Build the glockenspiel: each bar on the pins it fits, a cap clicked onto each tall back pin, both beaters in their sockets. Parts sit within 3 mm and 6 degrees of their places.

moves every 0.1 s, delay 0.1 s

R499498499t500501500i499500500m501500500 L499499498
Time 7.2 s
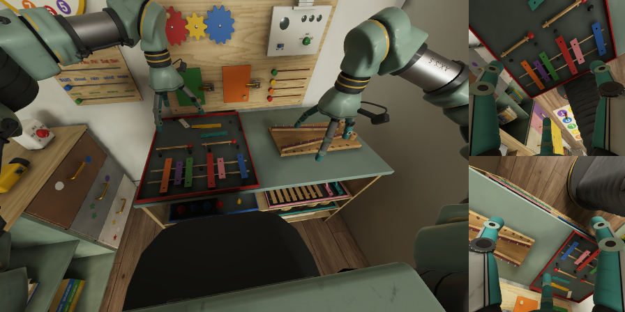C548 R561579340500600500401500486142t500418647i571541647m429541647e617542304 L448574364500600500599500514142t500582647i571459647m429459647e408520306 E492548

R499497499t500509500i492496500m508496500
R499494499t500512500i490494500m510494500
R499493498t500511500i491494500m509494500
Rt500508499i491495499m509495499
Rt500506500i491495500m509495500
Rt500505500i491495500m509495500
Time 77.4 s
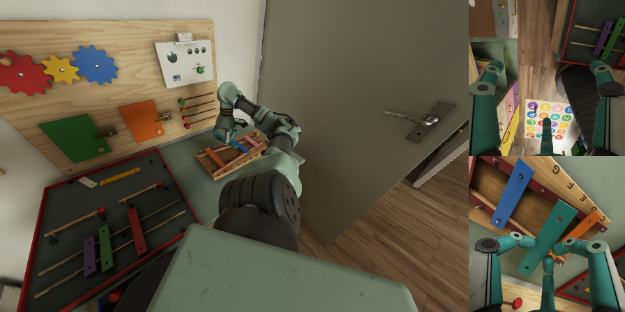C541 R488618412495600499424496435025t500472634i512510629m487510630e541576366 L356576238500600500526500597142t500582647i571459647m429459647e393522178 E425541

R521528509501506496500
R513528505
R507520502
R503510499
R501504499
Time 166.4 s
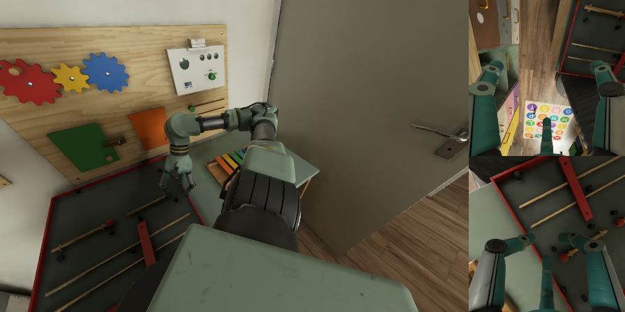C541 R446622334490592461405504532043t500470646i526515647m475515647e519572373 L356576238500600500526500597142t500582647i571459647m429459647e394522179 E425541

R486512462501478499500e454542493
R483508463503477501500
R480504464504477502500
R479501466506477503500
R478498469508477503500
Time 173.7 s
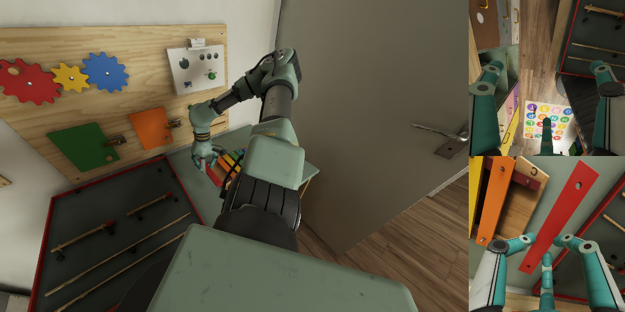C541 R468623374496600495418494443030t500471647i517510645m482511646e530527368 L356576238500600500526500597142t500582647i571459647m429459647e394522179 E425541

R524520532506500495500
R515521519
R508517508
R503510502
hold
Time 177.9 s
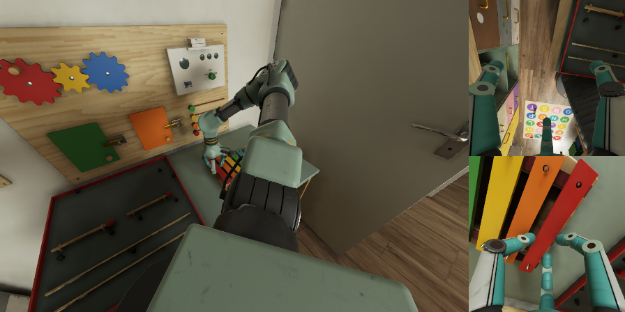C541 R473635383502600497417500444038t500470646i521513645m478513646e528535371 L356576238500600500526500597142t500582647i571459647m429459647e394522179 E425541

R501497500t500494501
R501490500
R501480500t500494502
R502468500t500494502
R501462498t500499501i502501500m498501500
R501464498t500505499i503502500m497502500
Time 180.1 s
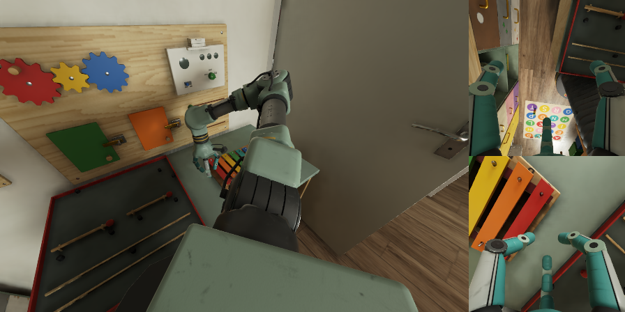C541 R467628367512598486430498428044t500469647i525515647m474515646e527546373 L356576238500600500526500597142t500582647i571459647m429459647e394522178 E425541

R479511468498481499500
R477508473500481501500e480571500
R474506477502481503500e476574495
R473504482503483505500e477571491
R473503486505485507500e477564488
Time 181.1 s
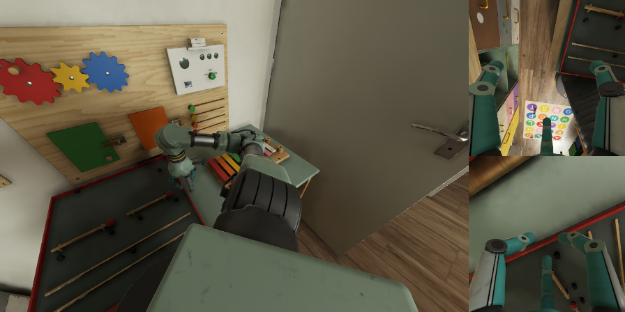C541 R447633354504600497465499406044t500470647i525515647m474515646e511593367 L356576238500600500526500597142t500582647i571459647m429459647e394522179 E425541

R491498498503497504500e490517492
hold
hold
hold
hold
R495491493t500506500i496498500m506496500
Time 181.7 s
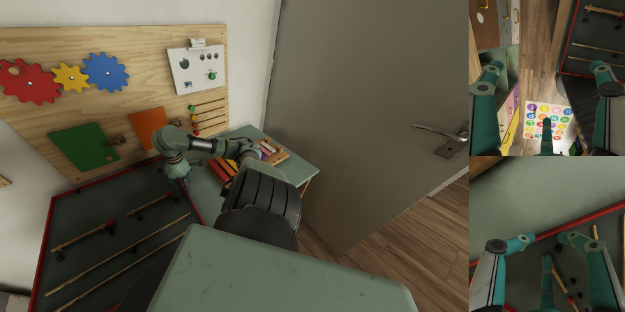C541 R444632353500600500468500405044t500470647i525515647m474515646e509597365 L356576238500600500526500597142t500582647i571459647m429459647e394522179 E425541

R488485486m508495500e483482509
R478487477t500506500i496498500e472480509
R474495472t500506500i496497500m504498500e467486505
R479504476i496497500m502499500e473496500
R488508485t500501500i498499500m499500500e485502498
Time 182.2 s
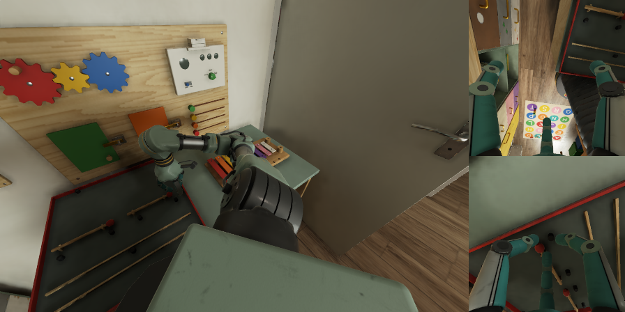C541 R436630346500600500468500405028t500478647i520511647m482511646e500591367 L356576238500600500526500597142t500582647i571459647m429459647e394522179 E425541

R496508494t500504498i495498498m505497498e495504498
Rt500501500i498499500m501499500
Rt500504499i496497499m504498499
Rt500506498i493496497m506496497
Rt500499501i500500501m499501501
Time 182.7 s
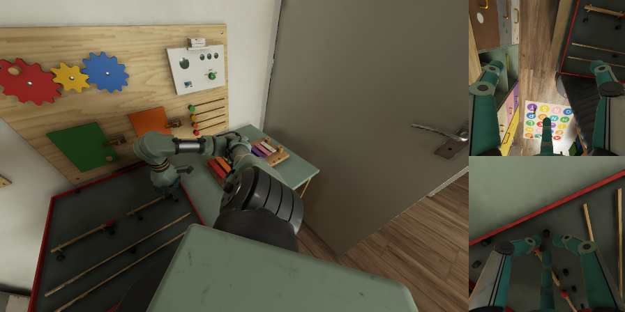C541 R435632344500600500468500405019t500483646i515509645m485508645e499592367 L356576238500600500526500597142t500582647i571459647m429459647e394522179 E425541

Rt500497501
R501499499
hold
R501504499
R501513499
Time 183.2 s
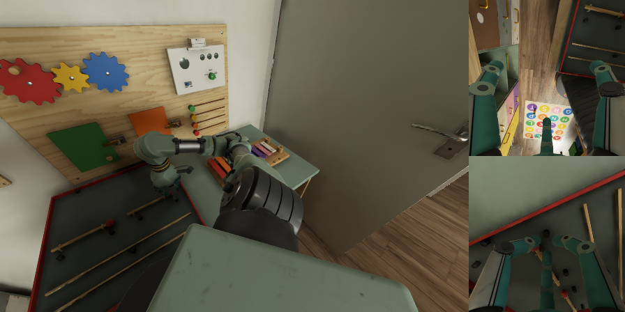C541 R435633344500600500468500405024t500480647i517510647m483510647e499592367 L356576238500600500526500597142t500582647i571459647m429459647e394522179 E425541

R501522499
R501525499
R501522499
R501516499
hold
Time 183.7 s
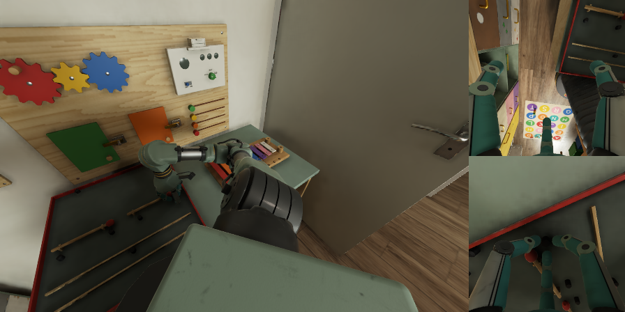C541 R435642344500600500468500405024t500480647i517510647m483510647e501599364 L356576238500600500526500597142t500582647i571459647m429459647e394522179 E425541

R501503499
hold
hold
hold
Rt500505500i496498500m503498500
Ri495497500m504497500
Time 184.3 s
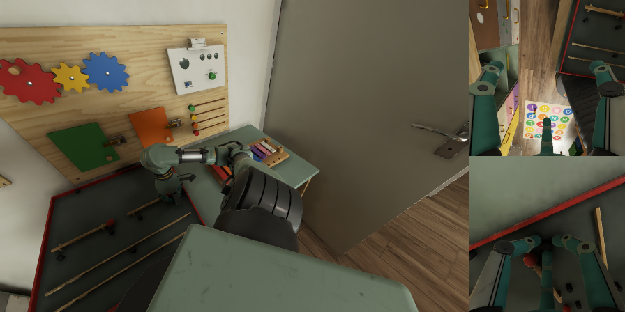C541 R435643344500600500468500405023t500480647i516509647m483510647e501600363 L356576238500600500526500597142t500582647i571459647m429459647e394522179 E425541

R500499499t500505500m504497500
Rt500505500i495497500m505497500
Rt500505500i495497500m505497500
Rt500501499i498499499m501500499
Rt500506496i491495494m508495495
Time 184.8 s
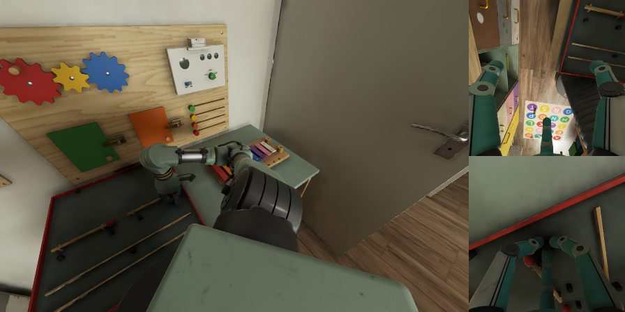C541 R435643344500600500468500405012t500486647i512507648m487507648e501600363 L356576238500600500526500597142t500582647i571459647m429459647e394522179 E425541

Rt500512493i484491489m516491490
Rt500516491i479488486m521488486
Ri481489487
hold
Rt500514493
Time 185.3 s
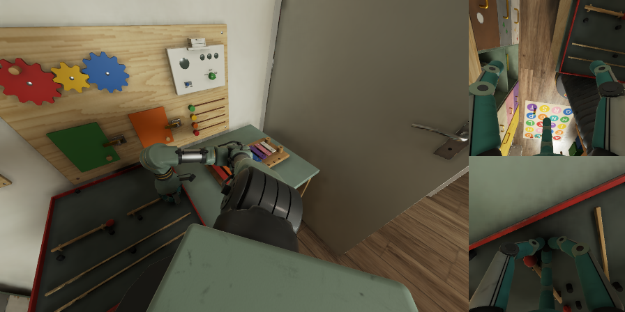C541 R435643344500600500468500405009t500488645i510505646m488506646e501600363 L356576238500600500526500597142t500582647i571459647m429459647e394522179 E425541

hold
hold
R501485499e496494503
R502470501
R504452505
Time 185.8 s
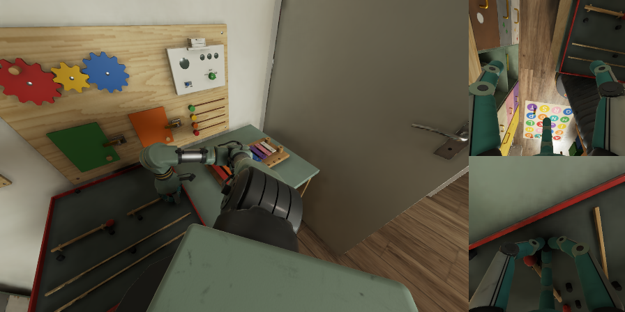C541 R435640344500600500468500405009t500488646i510505646m488506646e501598364 L356576238500600500526500597142t500582647i571459647m429459647e394522179 E425541

R507443512
R514447526500502500500i481491487e512456519
R522459540500504500500e526464514
R531477550500504500500e540474509
R537491554500504500500e547478505
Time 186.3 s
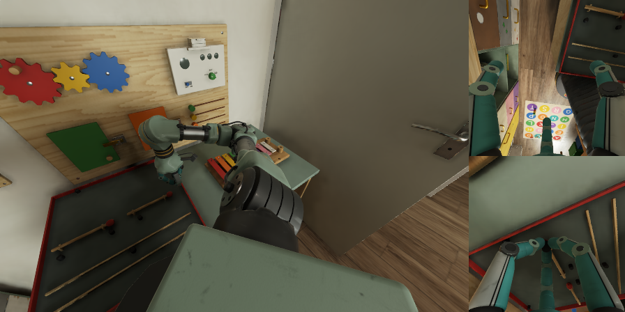C541 R441622356500600500465500406009t500488646i510505646m488506646e508581372 L356576238500600500526500597142t500582647i571459647m429459647e394522179 E425541

R538499551500504500500e548477503
R537502546500504500500e542485499
R537502544500504500500e537501494
R541503545501504500500e534517489
R547504548501505500500i481491489e531525486
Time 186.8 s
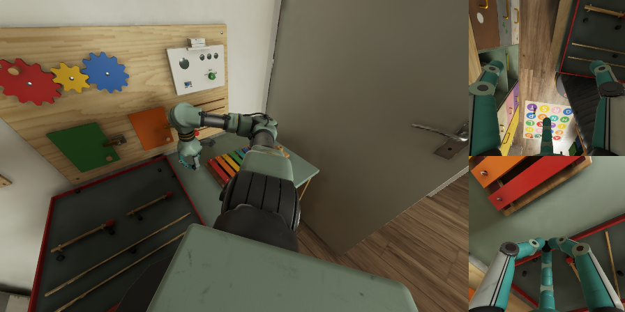C541 R456623376500600499460499408009t500488646i510505646m488506646e525578371 L356576238500600500526500597142t500582647i571459647m429459647e394522178 E425541

R551505549501506499500e529526485
R553505548500506499500e525524485
R553505548501505499500e522517487
R550505545501505499500e520508490
R545505540501504499500e515504493
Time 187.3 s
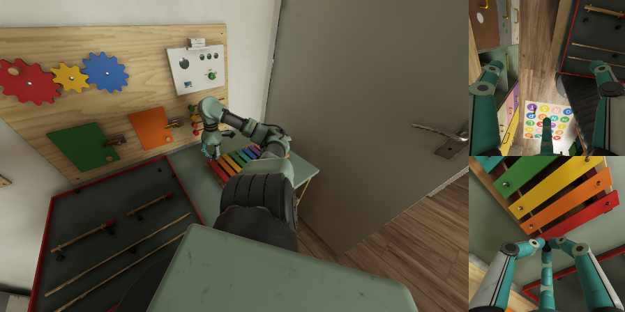C541 R476625396500600499453499412009t500488646i510506646m488506646e536586365 L356576238500600500526500597142t500582647i571459647m429459647e394522178 E425541

R535505531501504500500
R522506519
R511505509
R503504502
R501502499
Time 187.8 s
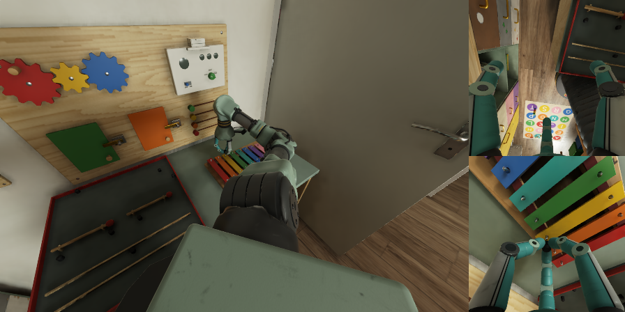C541 R486628405500600500450500413009t500488646i510506646m488506646e539589363 L356576238500600500526500597142t500582647i571459647m429459647e393522178 E425541

hold
hold
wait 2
R501500499
R502502498
R502505498
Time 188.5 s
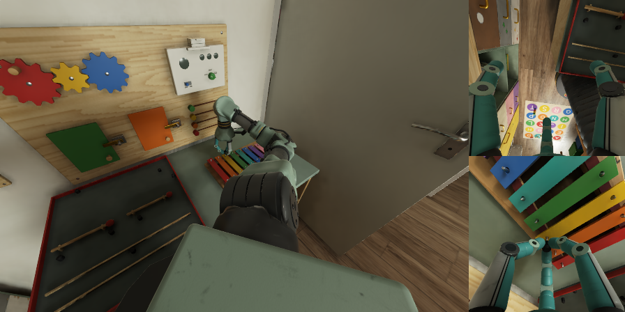C541 R486629405500600500450500413009t500488646i510506646m488506646e539590362 L356576238500600500526500597142t500582647i571459647m429459647e394522178 E425541

R502506498
R501506499
R501506499
R501506499i480491487
R501505499
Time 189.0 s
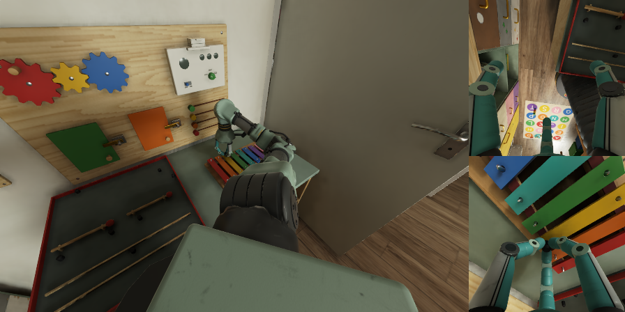C541 R486632405500600500450500413009t500488646i510506646m488506646e538592361 L356576238500600500526500597142t500582647i571459647m429459647e394522178 E425541

hold
hold
hold
Rt500511494i483492490m518491489
Rt500505498i493497496m508496496
Rt500499500i501500500m499500500
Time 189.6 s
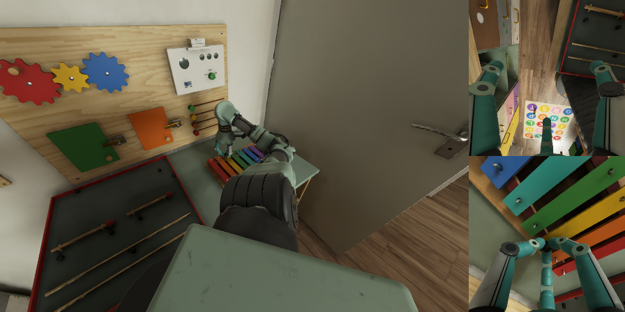C541 R486633405500600500450500413009t500488646i510506646m488506646e538593361 L356576238500600500526500597142t500582647i571459647m429459647e394522178 E425541

Rt500498500i501501500m498501500
Rt500497500i502501500m498501500
Rt500496500i503502500m497502500
Rt500495500i506503500m496503500
Rm497502500
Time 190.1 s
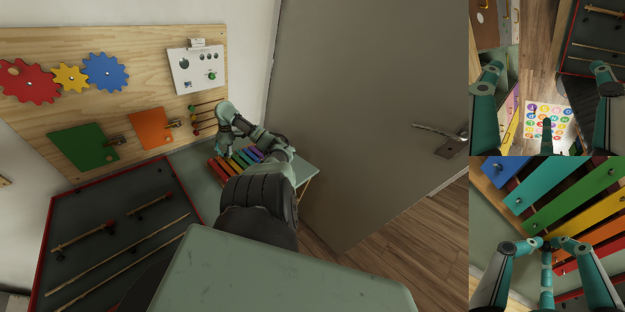C541 R486633405500600500450500413018t500483646i514508646m484508646e538593361 L356576238500600500526500597142t500582647i571459647m429459647e394522178 E425541

R501498498
hold
hold
R500495499t500500501
R500491499
R499487499
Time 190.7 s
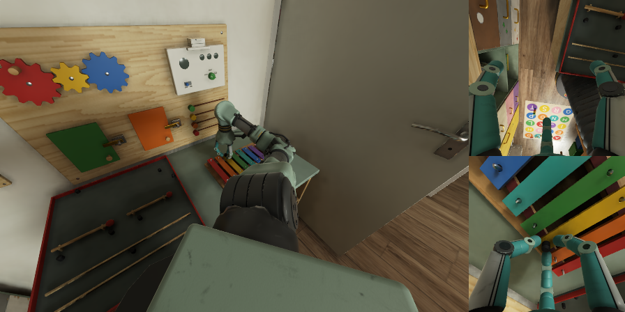C541 R486633404500600500450500413024t500480646i517510647m482510646e538592361 L356576238500600500526500597142t500582647i571459647m429459647e394522178 E425541

R499486499
R499488499
hold
hold
hold
